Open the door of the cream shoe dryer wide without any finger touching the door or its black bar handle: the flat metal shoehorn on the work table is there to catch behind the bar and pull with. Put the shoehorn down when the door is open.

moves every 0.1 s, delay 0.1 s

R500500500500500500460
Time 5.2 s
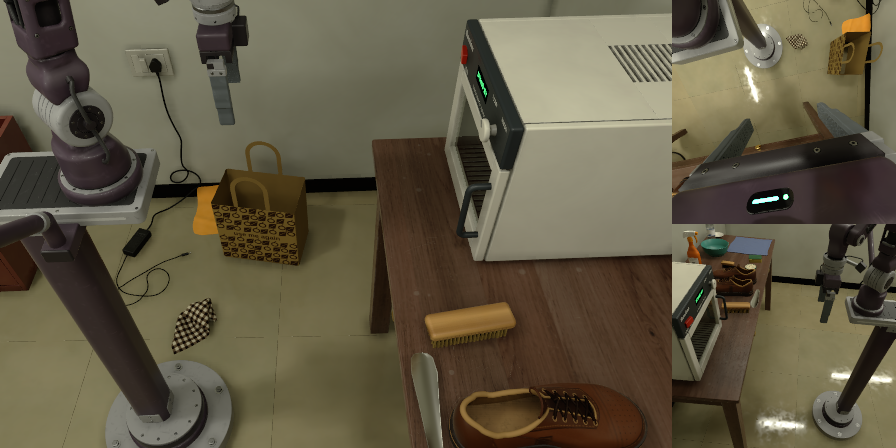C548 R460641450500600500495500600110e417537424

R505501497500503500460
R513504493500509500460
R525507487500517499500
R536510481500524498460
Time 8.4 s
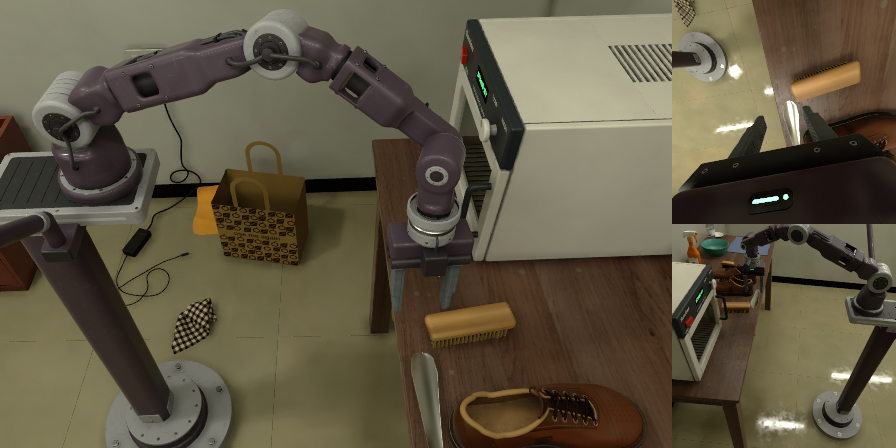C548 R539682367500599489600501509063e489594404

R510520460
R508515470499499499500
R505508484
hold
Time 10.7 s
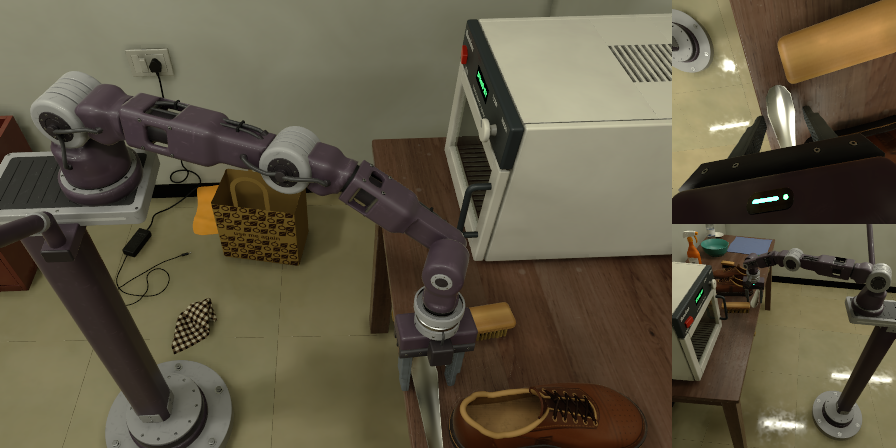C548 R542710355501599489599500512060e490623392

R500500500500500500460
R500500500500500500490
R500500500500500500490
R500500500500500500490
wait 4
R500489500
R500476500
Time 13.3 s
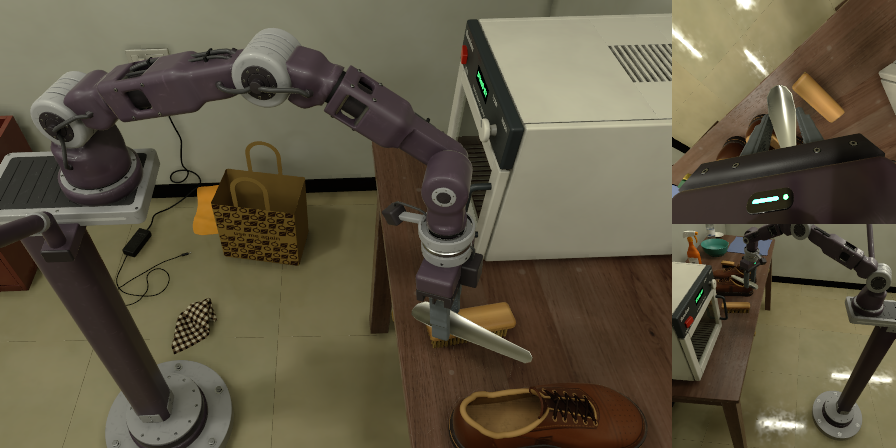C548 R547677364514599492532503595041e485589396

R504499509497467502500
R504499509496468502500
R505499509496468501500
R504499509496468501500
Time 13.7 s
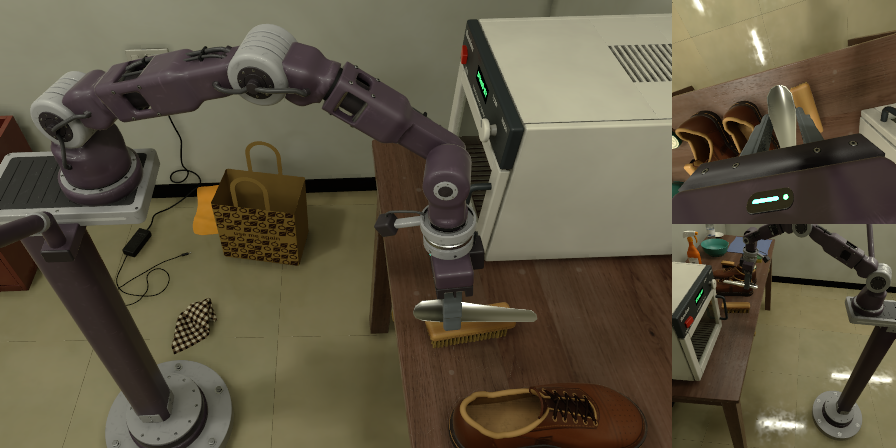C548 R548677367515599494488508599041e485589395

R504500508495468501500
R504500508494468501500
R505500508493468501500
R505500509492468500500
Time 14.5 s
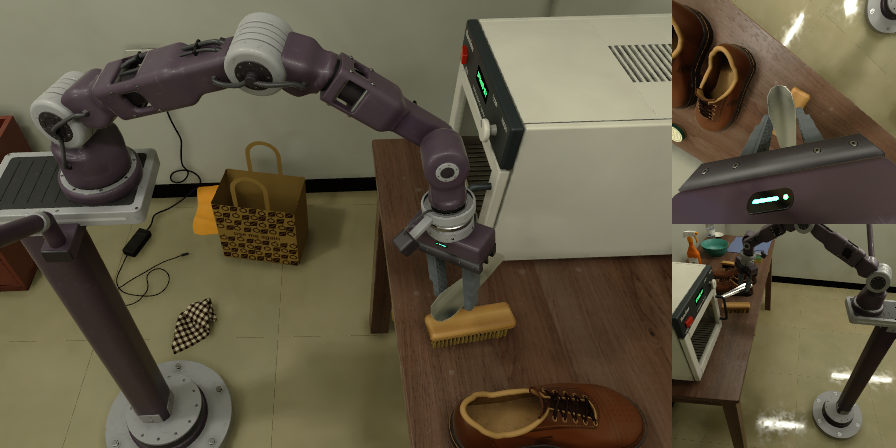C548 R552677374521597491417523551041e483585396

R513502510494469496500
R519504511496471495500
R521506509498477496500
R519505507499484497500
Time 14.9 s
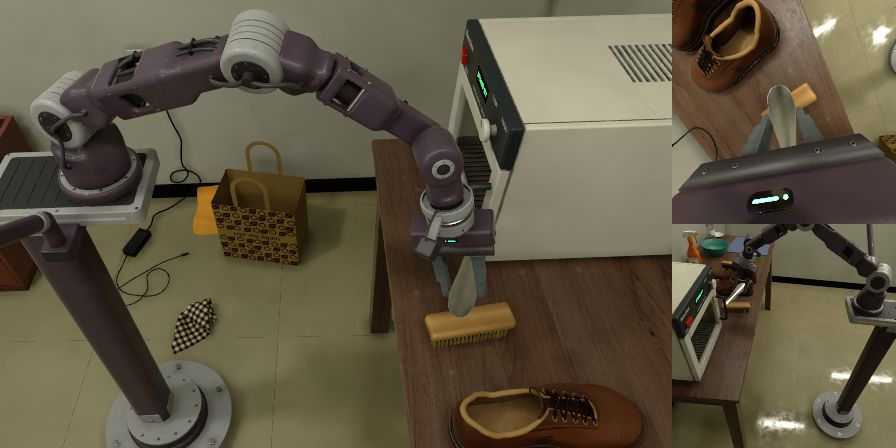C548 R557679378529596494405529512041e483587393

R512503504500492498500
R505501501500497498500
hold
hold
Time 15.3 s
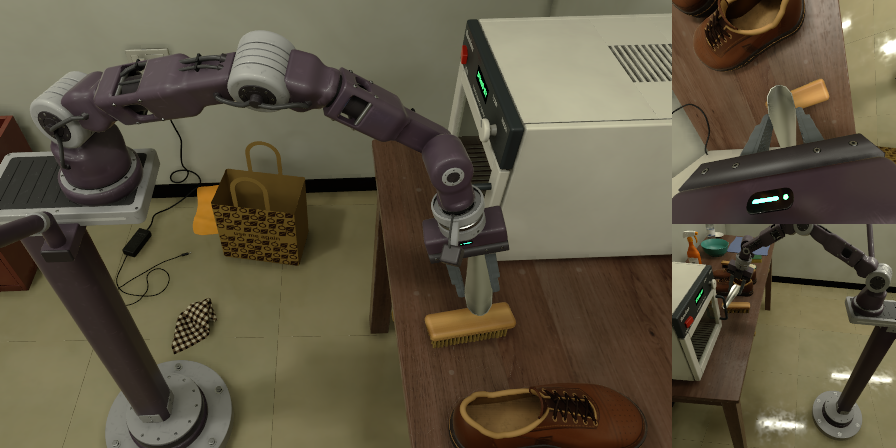C548 R561680379532595497405532502041e484589392

hold
R502502507500499502500
R505504515500497503500
R506506520500496504500
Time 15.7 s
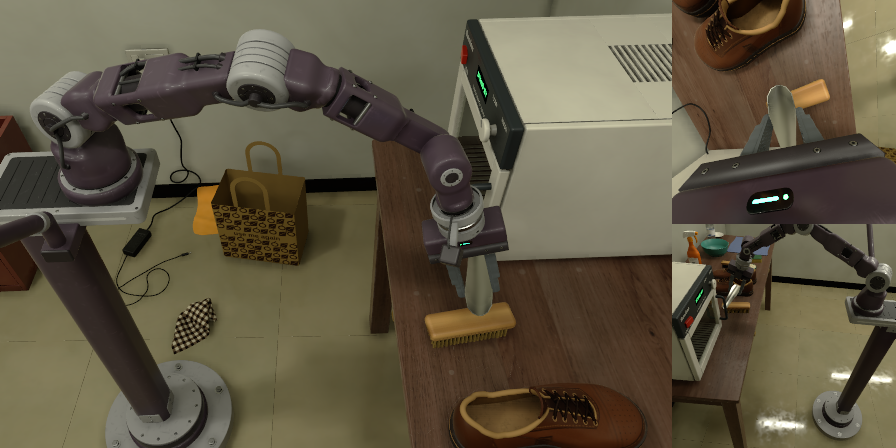C548 R562680381531595497405531501041e485591394

R506506520501496504500
R506508519501497503500
R505509519500497502500
R504510519500497501500
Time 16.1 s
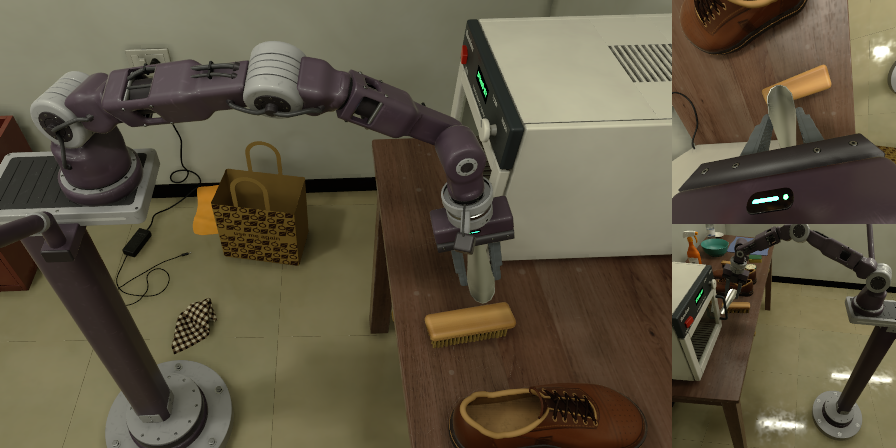C548 R564683389526597499403526496041e488597398

R503509519500497501500
R499508516501499501500
R494506513500501502500
R489504508500504502500
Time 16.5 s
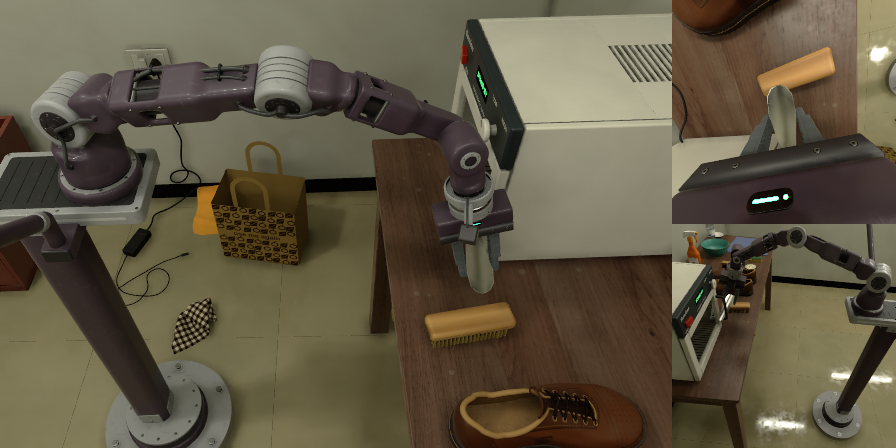C548 R564686395525597499403524494041e489598401

R485501505500505503500
R479500503501506503500
R474499503501507504500
R465496505501510505500
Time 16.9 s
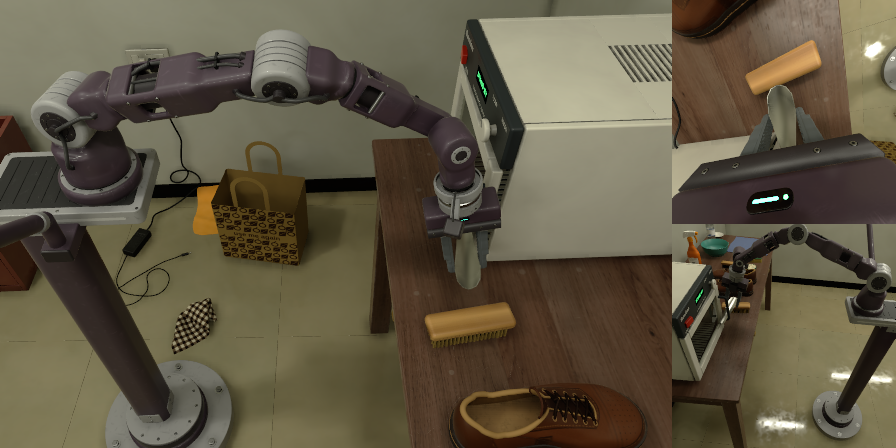C548 R558687397522598498402522502041e487591402

R456493508501513506500
R448490511502516508500
R444487514503517509500
R442485518503517510500
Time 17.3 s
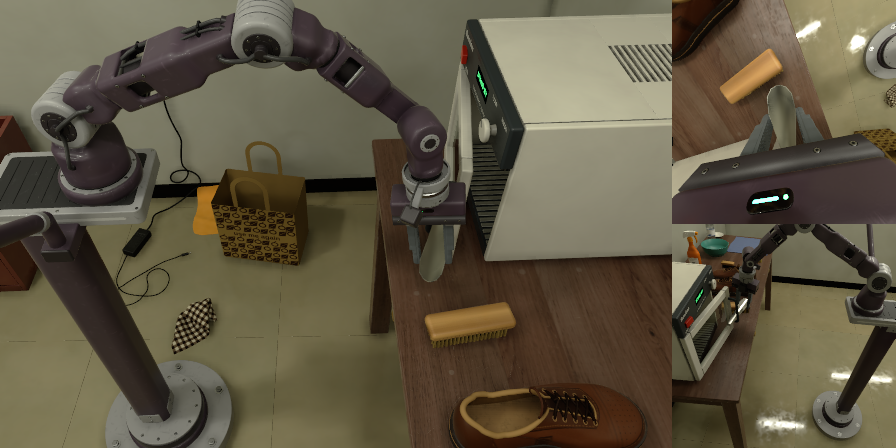C548 R541684400514599497403515520041e481577407

R443484521503517510500
R445483525504517510500
R446483527505517509500
R448483531505517508500
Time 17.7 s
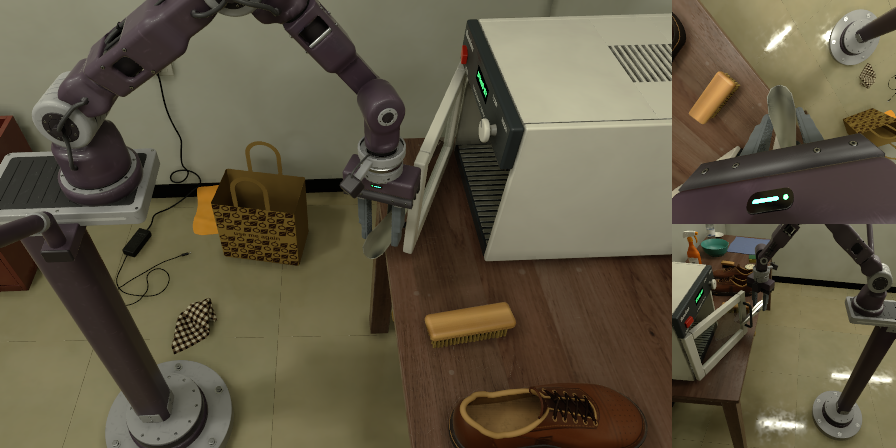C548 R519678408502600499409503542041e473565412

R450484534504517507500
R453485536503516505500
R455485538502516503500
R457488541502516502500
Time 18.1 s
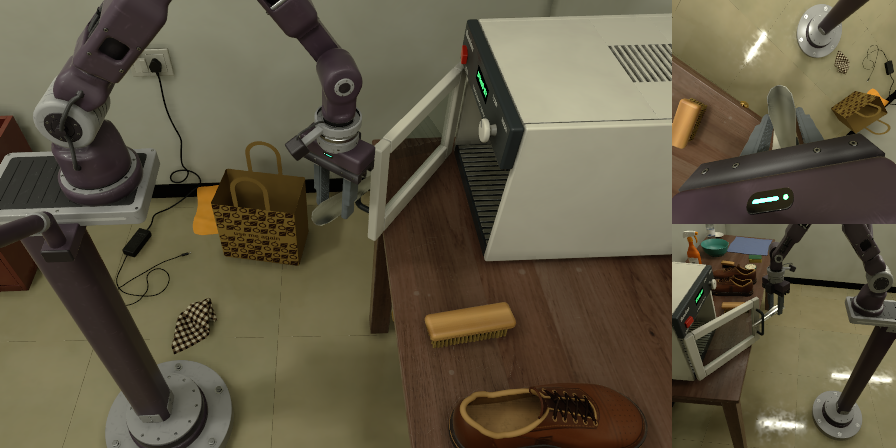C548 R500672421496600504421495561041e462555420

R459491545502516502500
R462495547501516501500
R465496549501516501500
R468498551500516501500
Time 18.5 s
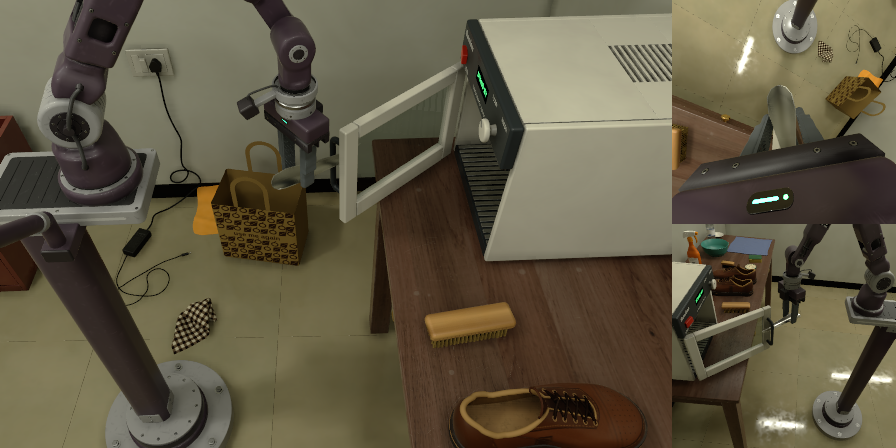C548 R484669438497600505436494577041e452549432

R471499553500516500500
R474500556499516500500
R478500557500516500500
R481500558500517500500
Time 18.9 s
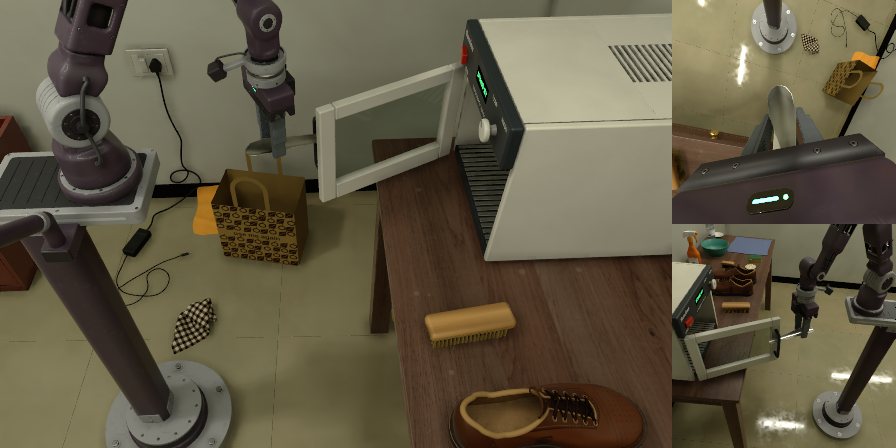C548 R473668458498600504455496589041e443549446

R484500559500517499500
R488500560499516499500
R491500562499516500500e491513529
R495500562500516500500e500515523
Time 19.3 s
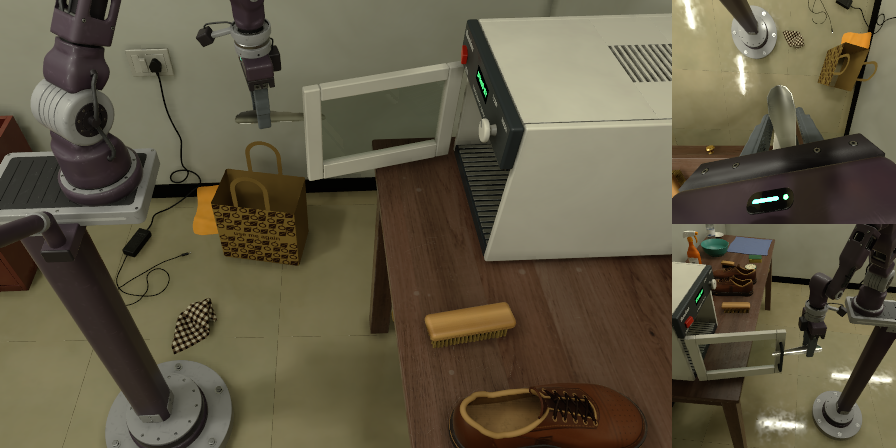C548 R467668480500600502476498597041e435553460

R498500561500517500500e506517521
R502500561501517499500e509520521
R505500559501516499500e513523521
R507500554501515500500e516524518
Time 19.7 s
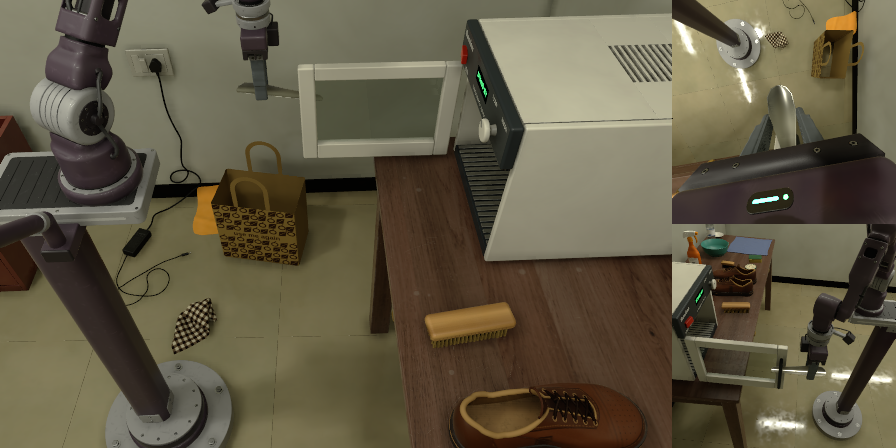C548 R466668503500600500499500600041e438560468

R508500545501513500500e516523515
R507500532502509500500e512517510
R505500521502505499500e508511506
R503500511501503499500
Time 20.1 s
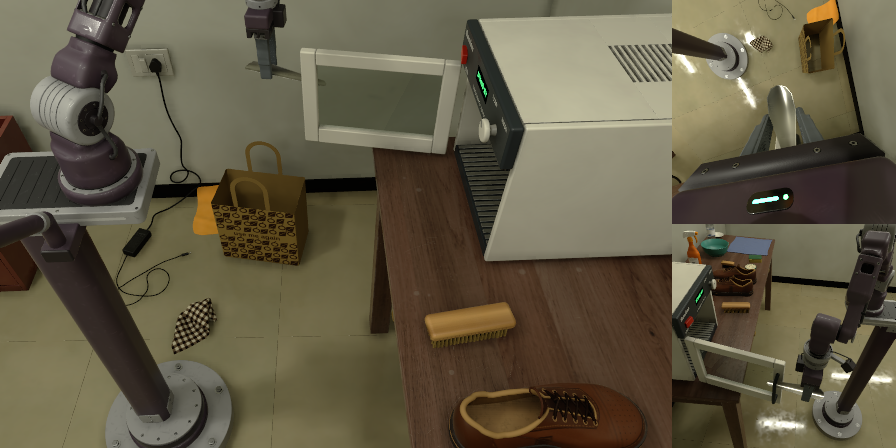C548 R468669519500600500514500599041e443567473

hold
hold
hold
R490499503e498499500
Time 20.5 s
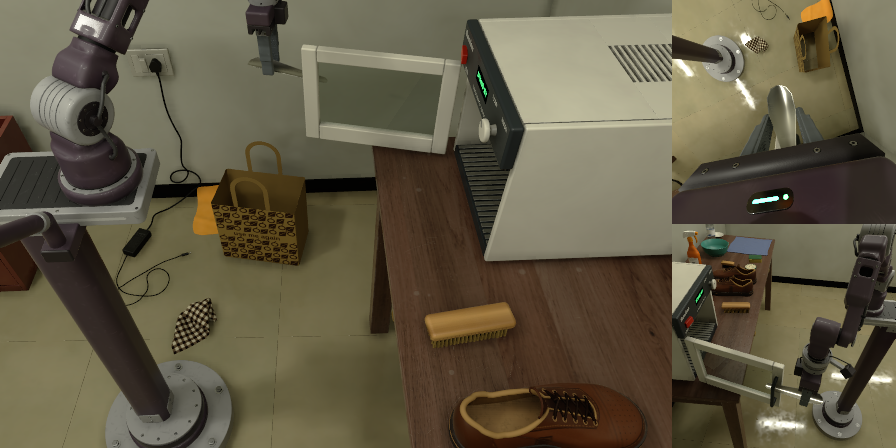C548 R468669520501600501516499599041e443568474

R479500506e496497500
R469500508e493496500
R467500508e494496500
R466499502500503500500e494493497
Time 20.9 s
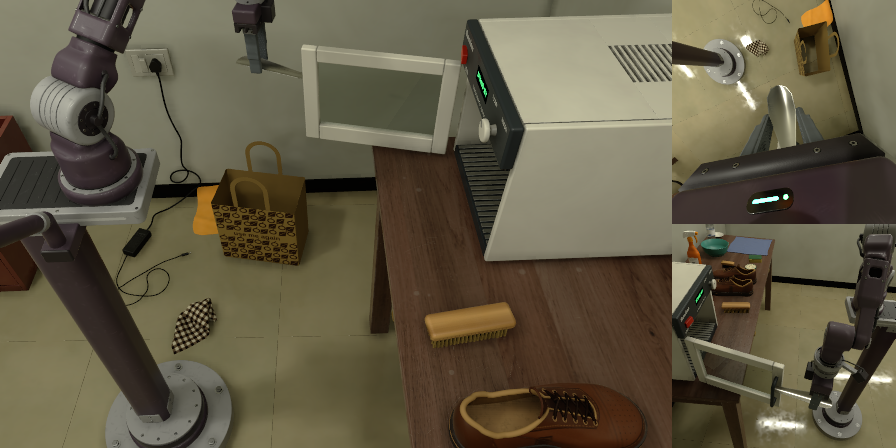C548 R458669523501600501516499599041e441566474

R469500492500507501500e496489492
R476500472500513501500e498481482
R487500454500519501500e496475474
R500499442500523500500e495473470
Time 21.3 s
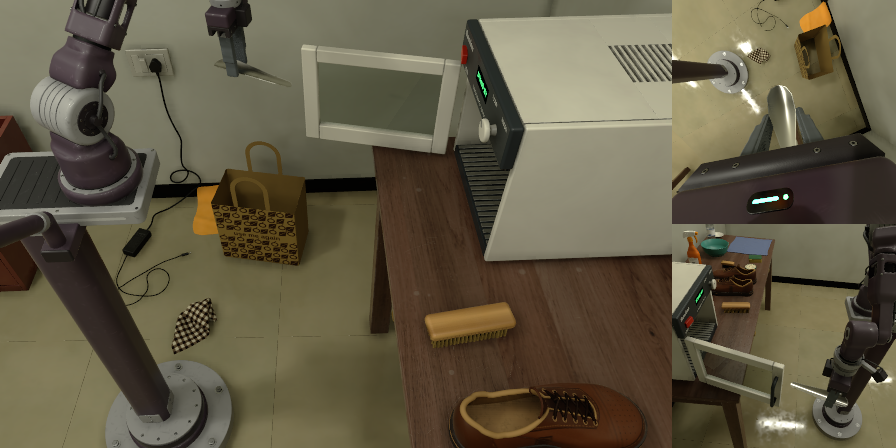C548 R449669514501600501531498595041e439560467

R511500438499524501500
R522500437499523501500
R531500438498521501500
R536500440498520500500
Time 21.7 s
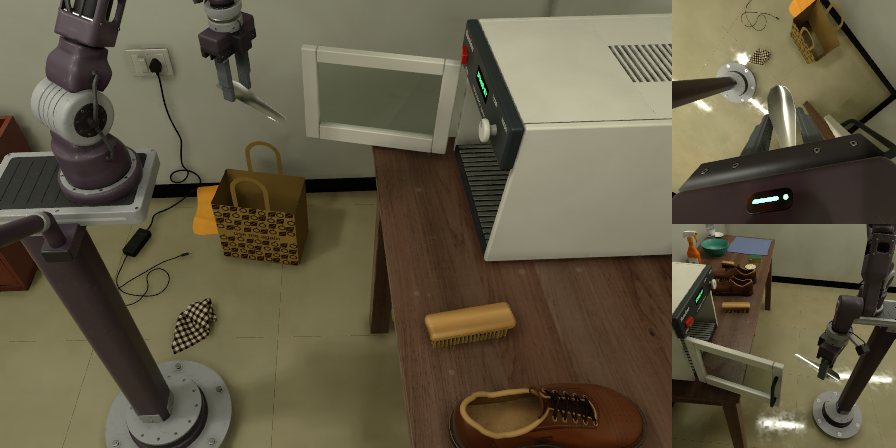C548 R456668490500600502558499581041e439552455

R537500440498520500500
R537501440499519500500
R537501439499517500500
R537502440498515499500
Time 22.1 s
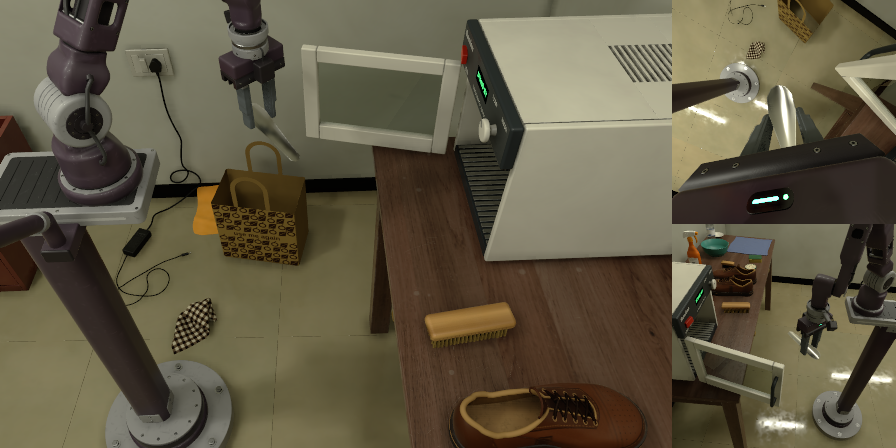C548 R470669468500600501577500564041e445549445

R538502440498514499500
R538504440498513499500
R538504439498511499500
R538504440498509498500
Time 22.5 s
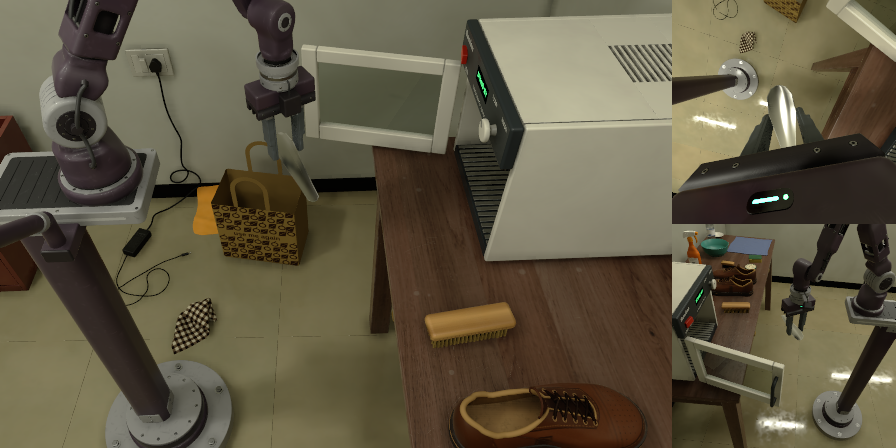C548 R485670445500600500587500550041e453550434

R537505440497508498500
R537505439497508499500
R538505438497507499500e522513466
R539505438498507499500
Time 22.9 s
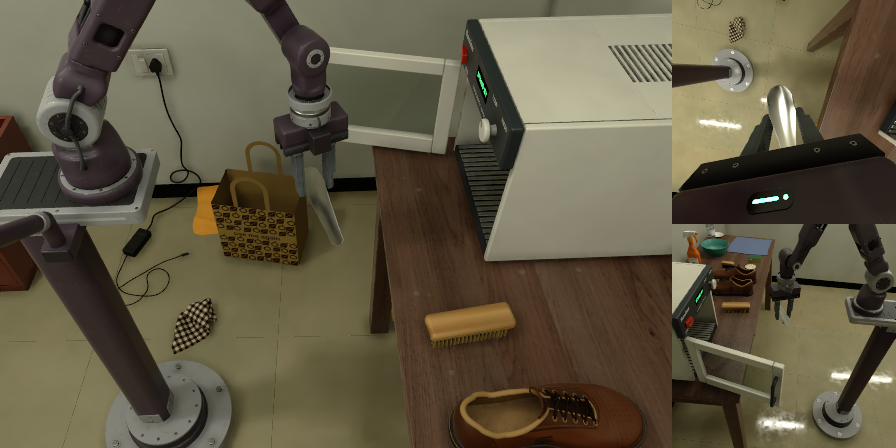C548 R499672422501600497592501540041e462554421

R538506440498507498500
R538506439497507498500
R537505439497507498500
R537505439497507499500
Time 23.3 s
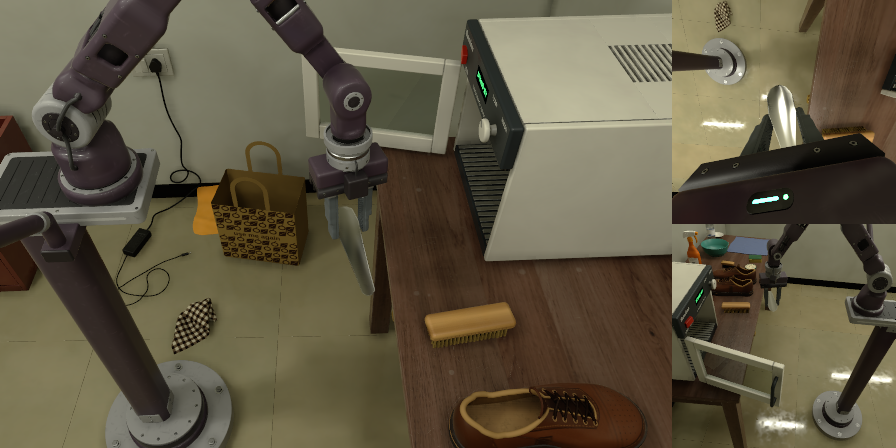C548 R513674399501600495595500531041e470562408

R538505439498507499500
R538506439498507499500
R537506438497507498500e517537466
R537507439497507498500
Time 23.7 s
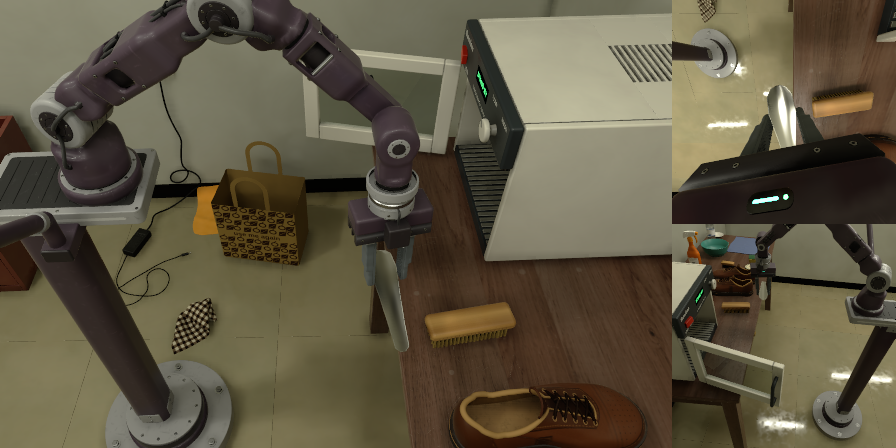C548 R528676376501600493598501522041e477575395

R536510441497507498500
R530522450498506499500
R523534462498504499500
R514543477498502499500
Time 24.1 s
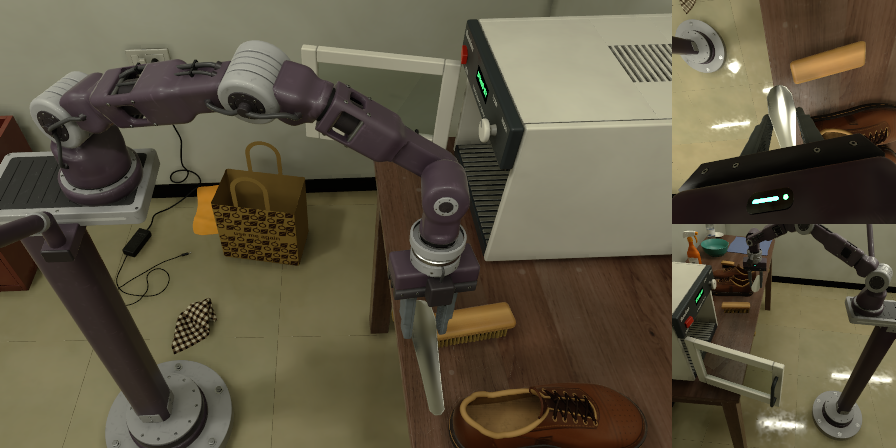C548 R539684358501600491599501514041e484596386

R507547488
R503546495
R501543498
R501533499
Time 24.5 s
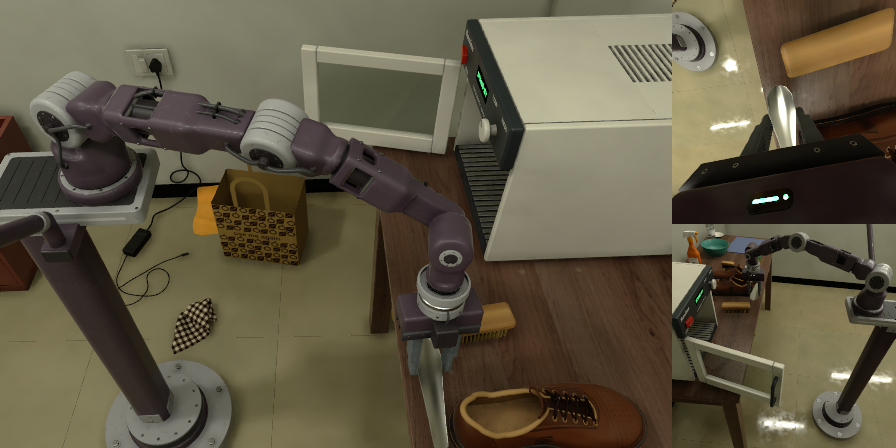C548 R541701355501599490599500513041e487611385

R500523500
R500515500
R500512500
hold
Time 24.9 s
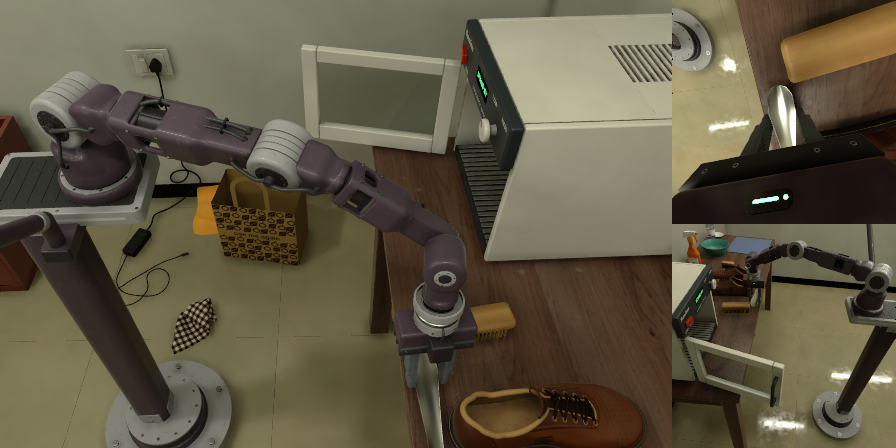C548 R541709355501599489599500513041e488617386

R500503500
hold
hold
R500500500500500500523
hold
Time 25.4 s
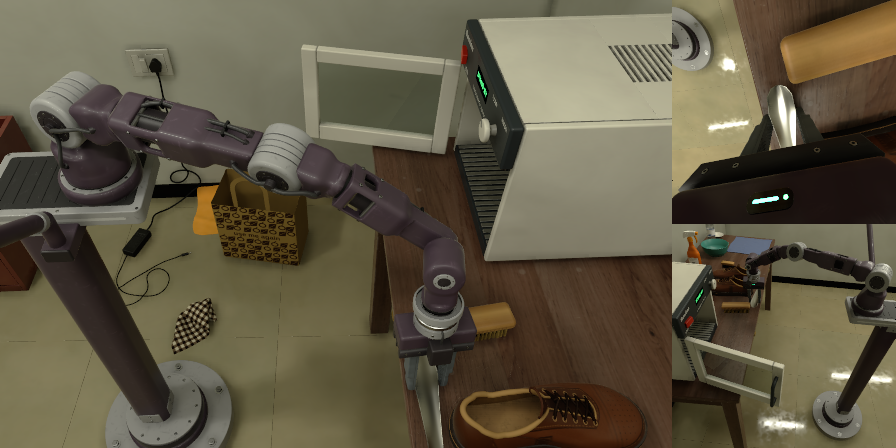C548 R541710355502599489599500513041e488618386

hold
hold
hold
hold
hold
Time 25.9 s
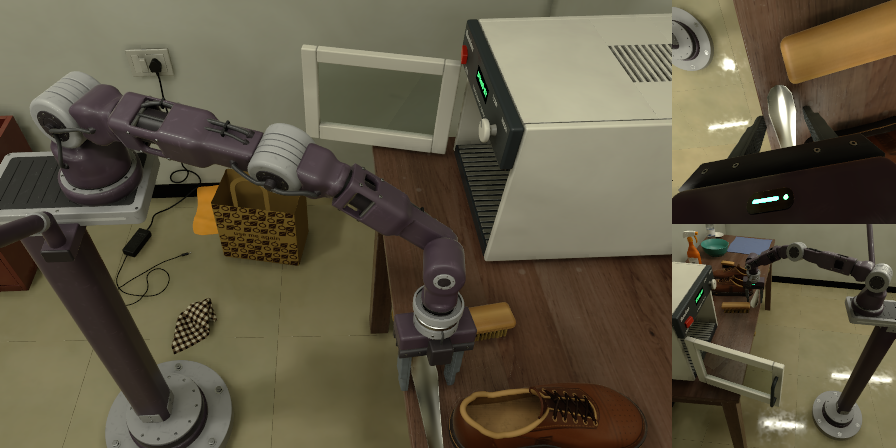C548 R541710355502599489599500513064e488618386

hold
R500488500
R500475500
R499459501
R496451503
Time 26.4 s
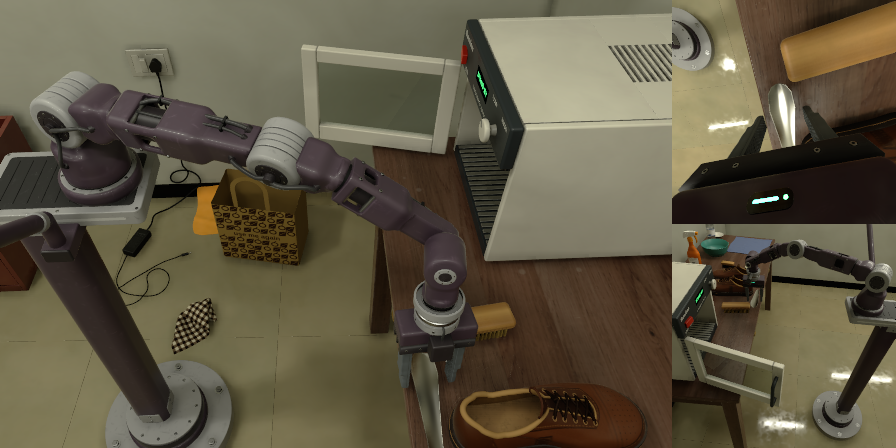C548 R541704355502599489599500513064e487610386

R488446506e487445499
R481449509
R478456510
R480468509
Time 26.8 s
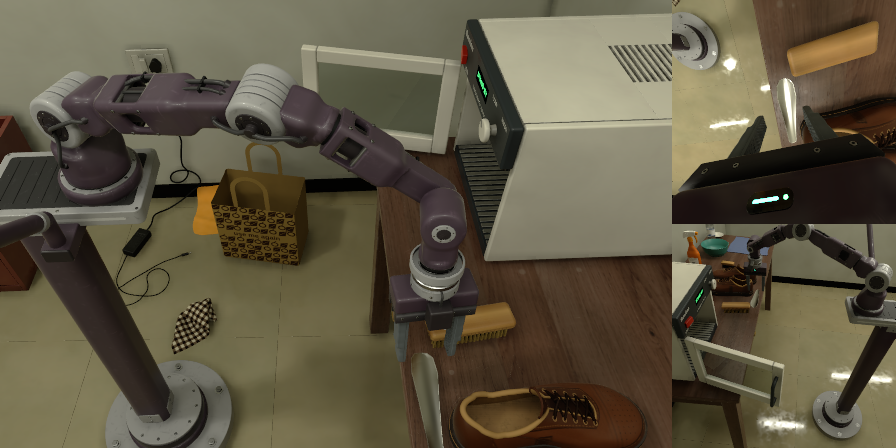C548 R536684357502599489599499513064e482588387

R487482505
hold
hold
hold
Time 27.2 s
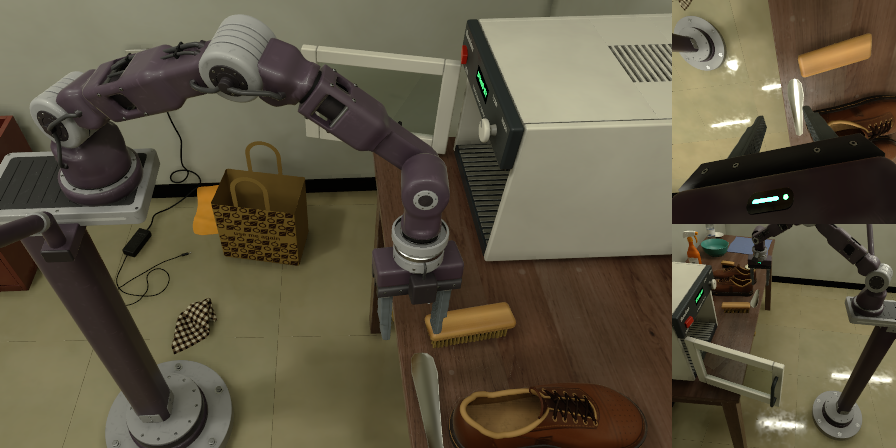C548 R532677359502599489599500513064e479583387

R500500500
hold
hold
hold
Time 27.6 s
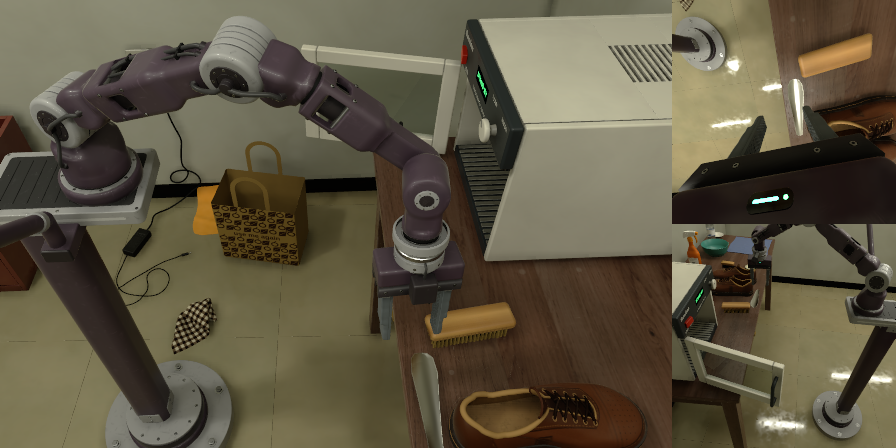C548 R532677359502599489599500513064e479583387

hold
hold
hold
hold
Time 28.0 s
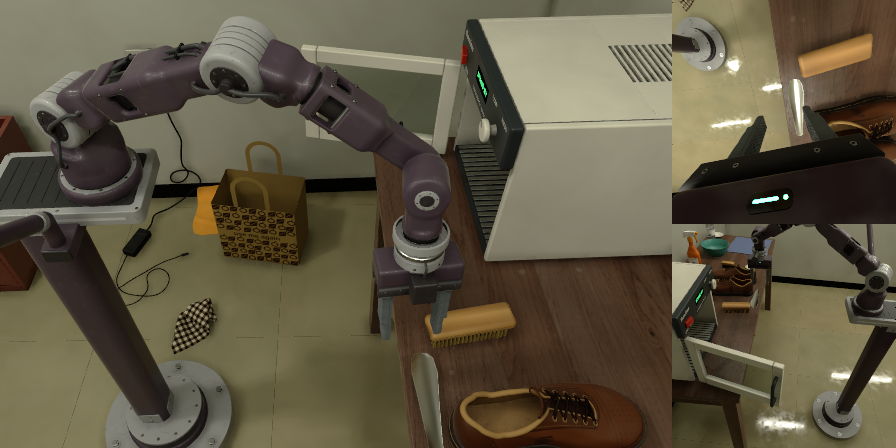C548 R532677359502599489599500513064e479583387

done
